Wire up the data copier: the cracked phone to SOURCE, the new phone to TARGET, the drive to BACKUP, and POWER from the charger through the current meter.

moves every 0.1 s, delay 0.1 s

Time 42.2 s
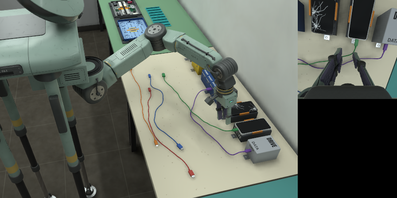C541 R576714476522598498541489409030e502660550

R479500535497488488500e463512540
R479501537498487488500e463517537
R479501540498487489500e458510533
R478501541498486490500e454503529
R476501542499486492500e454503525
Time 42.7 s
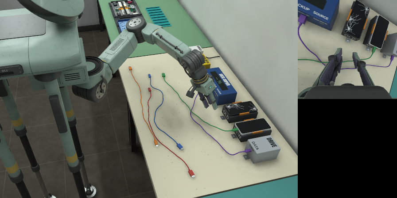C541 R564714497545589501557473422030e479664570

R475501544499486494500e453503521
R475502545499485496500e454503517
R475502545499484498500e456504514
R474502546498484500500e458505510
R474502545498485503500e461503507
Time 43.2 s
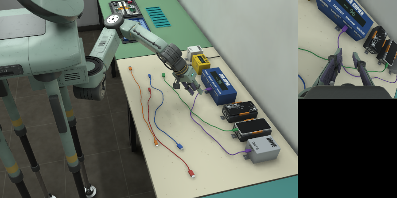C541 R550715522551585513573465442030e453667579

R474502544497485506500e465501504
R475501544496485508500e469500502
R476501541496486509500e472500502
R476502540495486510500e477499500
R477502538493486510500e481500499
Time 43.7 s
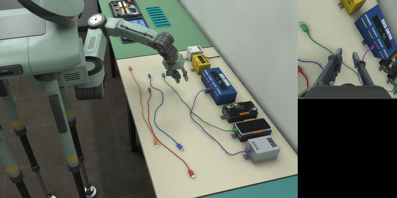C541 R537716546536591519590472467030e436668581

R477502537493487511500e485500499
R478503536492488511500e488501499
R479504535491488511500e491500499
R481507531491488511500e495495498
R484510525493490509500e497497499
